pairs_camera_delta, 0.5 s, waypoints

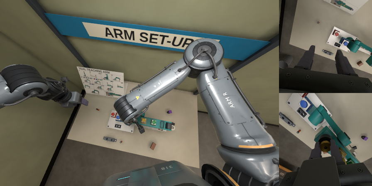R -41 163 602, 0 36 93, 68 -69 26, 27. L -344 60 547, 0 36 93, 100 -4 1, 55. Base. Camera 1704, 0 -36 -93

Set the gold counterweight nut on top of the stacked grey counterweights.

R: position x=+0 y=+0 z=+1 rotation rx=+0.0 ry=+1.0 rz=+2.6 grip=+11 | L: position x=+0 y=+0 z=+0 | base forward=+0 left=+0 turn_left=+0.0
